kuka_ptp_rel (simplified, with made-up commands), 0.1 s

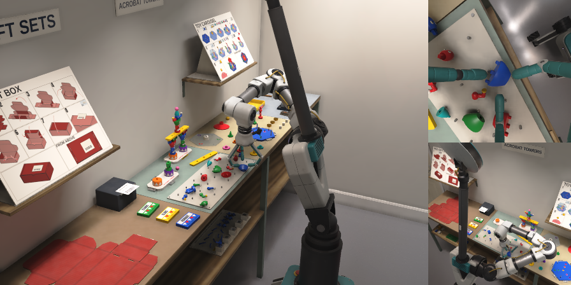R joints 137 50 -105 134 -79 92 144, 408 -177 12, 8 -18 -98, -45 87 -20, 43, tips 0 -28 167, 24 14 167, -24 14 167. Torso joints 126. Camera -228 1682 1002, 35 -84 -40, -92 -39 0

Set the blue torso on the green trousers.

PTP_REL {A1 -0.40, A2 0.03, A3 -0.30, A4 0.10, A5 -0.60, A6 -0.27, A7 0.09}
GRIP(42.6)
